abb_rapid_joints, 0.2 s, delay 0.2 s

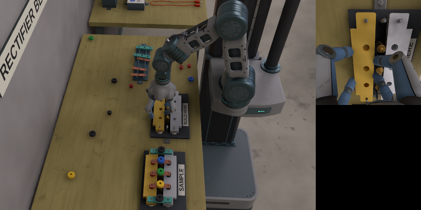R joints 13 85 7 132 -1 40 -144, 183 -317 46, 1 0 -100, 70 72 1, 62, tips 0 -55 157, 26 0 157, 0 26 157, -56 0 157. Torso joints 587. Base. Camera 1127 -303 1122, -67 -2 -75, -4 100 1
MoveAbsJ [13.5,85.0,7.4,132.5,-0.5,40.4,-143.8], vmax, fine, tool0;
g_MoveTo 62.3;
Set_thumb [0.0,-55.2,156.9];
Set_index [26.2,0.0,156.8];
Set_middle [0.0,26.0,156.7];
Set_ring [-55.7,0.0,157.4];
Set_torso [586.8];
Set_base [0.0,0.0,0.0];

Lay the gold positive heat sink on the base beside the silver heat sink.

MoveAbsJ [13.5,85.0,7.7,132.7,-0.5,39.7,-143.8], vmax, fine, tool0;
g_MoveTo 21.1;
Set_thumb [0.0,-49.5,153.6];
Set_index [13.2,-0.5,146.8];
Set_middle [0.5,13.5,146.7];
Set_ring [-43.2,-0.5,150.9];
